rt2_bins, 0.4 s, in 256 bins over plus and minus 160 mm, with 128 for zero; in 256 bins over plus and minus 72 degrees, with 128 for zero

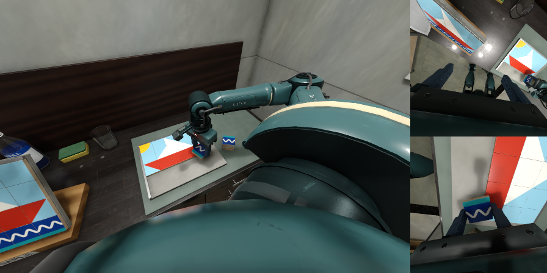R 338 -283 75, 1 -1 -100, 100 7 1, 54. L 462 122 375, 0 0 -100, 1 -100 0, 110. Base. Head -45 46. Camera 87 -57 500, 49 -49 -72, -70 -71 0

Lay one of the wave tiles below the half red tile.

0 144 199 128 127 128 190 151 128 128 128 128 128 128 0 128 128 128 128 128
